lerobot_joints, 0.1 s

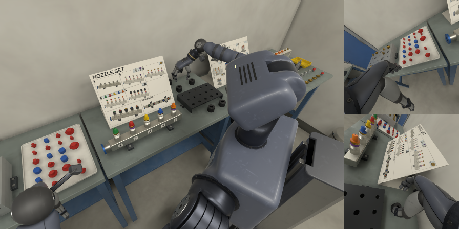R joints 85 76 -79 77 114 -69 -47, 541 -474 134, -1 1 -100, 72 69 0, 55, tips 15 12 124, 23 82 126, 6 82 125, -10 40 66, -21 39 59. L joints 23 64 4 121 63 -94 26, 470 389 168, 0 0 -100, -100 0 0, 96, tips 15 12 123, 21 -106 124, 4 -106 125, -13 -107 122, -28 -104 102. Torso joints 645. Base. Camera 56 359 761, 39 -60 -70, -83 -56 1
{"right_j1.pos": 84.8, "right_j2.pos": 76.1, "right_j3.pos": -79.2, "right_j4.pos": 76.7, "right_j5.pos": 113.9, "right_j6.pos": -69.1, "right_j7.pos": -46.7, "right_grip.pos": 58, "right_thumb_x.pos": 15.3, "right_thumb_y.pos": 11.9, "right_thumb_z.pos": 124.3, "right_index_x.pos": 23.5, "right_index_y.pos": 82.3, "right_index_z.pos": 125.5, "right_middle_x.pos": 6.1, "right_middle_y.pos": 82.4, "right_middle_z.pos": 125.3, "right_ring_x.pos": -10.1, "right_ring_y.pos": 40.3, "right_ring_z.pos": 66.1, "right_little_x.pos": -21.5, "right_little_y.pos": 39.2, "right_little_z.pos": 59.3, "left_j1.pos": 22.6, "left_j2.pos": 64.2, "left_j3.pos": 4.5, "left_j4.pos": 120.9, "left_j5.pos": 63.0, "left_j6.pos": -93.5, "left_j7.pos": 25.8, "left_grip.pos": 100, "left_thumb_x.pos": 15.0, "left_thumb_y.pos": 12.0, "left_thumb_z.pos": 123.1, "left_index_x.pos": 21.1, "left_index_y.pos": -105.7, "left_index_z.pos": 124.2, "left_middle_x.pos": 4.0, "left_middle_y.pos": -106.2, "left_middle_z.pos": 125.3, "left_ring_x.pos": -12.6, "left_ring_y.pos": -106.9, "left_ring_z.pos": 121.5, "left_little_x.pos": -28.2, "left_little_y.pos": -104.4, "left_little_z.pos": 102.2, "t1.pos": 645.4, "forward.pos": 0.0, "left.pos": 0.0, "turn_left.pos": 0.0}

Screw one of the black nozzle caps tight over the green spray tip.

{"right_j1.pos": 81.8, "right_j2.pos": 69.8, "right_j3.pos": -78.3, "right_j4.pos": 61.2, "right_j5.pos": 117.4, "right_j6.pos": -72.8, "right_j7.pos": -61.3, "right_grip.pos": 58, "right_thumb_x.pos": 15.5, "right_thumb_y.pos": 10.9, "right_thumb_z.pos": 124.3, "right_index_x.pos": 23.4, "right_index_y.pos": 82.0, "right_index_z.pos": 125.5, "right_middle_x.pos": 6.2, "right_middle_y.pos": 82.7, "right_middle_z.pos": 125.3, "right_ring_x.pos": -10.1, "right_ring_y.pos": 40.2, "right_ring_z.pos": 66.2, "right_little_x.pos": -20.9, "right_little_y.pos": 39.5, "right_little_z.pos": 58.6, "left_j1.pos": 22.6, "left_j2.pos": 64.3, "left_j3.pos": 4.4, "left_j4.pos": 120.9, "left_j5.pos": 63.0, "left_j6.pos": -93.5, "left_j7.pos": 25.8, "left_grip.pos": 100, "left_thumb_x.pos": 15.0, "left_thumb_y.pos": 12.0, "left_thumb_z.pos": 123.1, "left_index_x.pos": 21.1, "left_index_y.pos": -105.6, "left_index_z.pos": 124.2, "left_middle_x.pos": 4.0, "left_middle_y.pos": -106.2, "left_middle_z.pos": 125.3, "left_ring_x.pos": -12.6, "left_ring_y.pos": -106.9, "left_ring_z.pos": 121.5, "left_little_x.pos": -28.2, "left_little_y.pos": -104.4, "left_little_z.pos": 102.2, "t1.pos": 645.6, "forward.pos": 0.0, "left.pos": 0.0, "turn_left.pos": 0.0}
